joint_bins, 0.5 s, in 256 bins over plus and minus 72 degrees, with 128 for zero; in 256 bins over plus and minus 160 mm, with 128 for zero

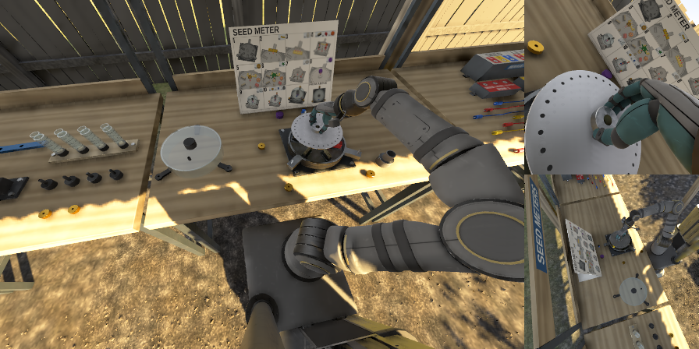R joints 122 40 113 116 -24 47 -21, 419 -119 101, 3 0 -100, 96 29 3, 30, tips 13 19 104, 19 62 105, 5 62 105. Torso joints 412. Base. Head -10 58. Camera 7 146 520, 52 -9 -85, -17 -98 0

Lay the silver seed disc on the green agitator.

130 129 128 129 127 128 128 48 128 128 128 128 128 128 128 128 128 128 128 128 128 128 128
